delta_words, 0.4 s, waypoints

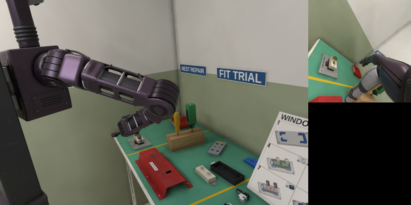R -106 395 899, 21 84 50, 7 -53 85, 81, tips 13 -11 103, 20 89 104, 5 90 105, -9 34 56, -18 33 50. Base. Camera 549, -3 28 96, 99 11 0

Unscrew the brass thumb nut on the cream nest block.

R near 1t500500500m500500500r500499500l500499500 B569583499
